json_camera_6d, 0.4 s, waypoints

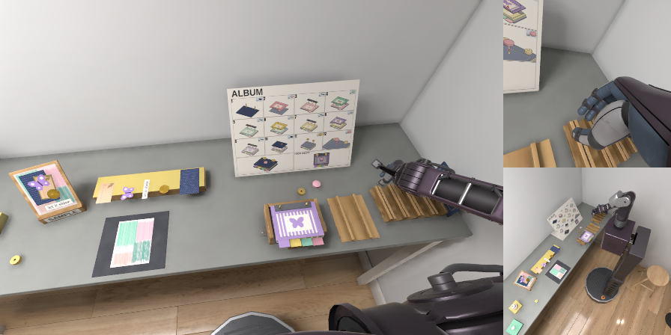R 385 35 728, -14 45 88, 66 -62 42, 17, tips 13 25 104, 20 54 105, 5 54 105, -8 34 56, -18 33 50. Base. Camera 1575, 0 -59 -81
{"arm": {"position": [0.385, 0.035, 0.728], "rotation": [-0.740, -0.640, 0.207, 0.658, -0.625, 0.420], "gripper": 0.017, "thumb": [0.013, 0.025, 0.104], "index": [0.020, 0.054, 0.105], "middle": [0.005, 0.054, 0.105], "ring": [-0.008, 0.034, 0.056], "little": [-0.018, 0.033, 0.050]}, "base": [0.000, 0.000, 0.000]}

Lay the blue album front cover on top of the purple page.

{"arm": {"position": [0.518, 0.012, 0.720], "rotation": [-0.388, -0.897, 0.214, 0.914, -0.344, 0.214], "gripper": 0.018, "thumb": [0.013, 0.024, 0.104], "index": [0.020, 0.054, 0.105], "middle": [0.006, 0.054, 0.105], "ring": [-0.008, 0.034, 0.056], "little": [-0.018, 0.033, 0.050]}, "base": [0.000, 0.000, 0.000]}
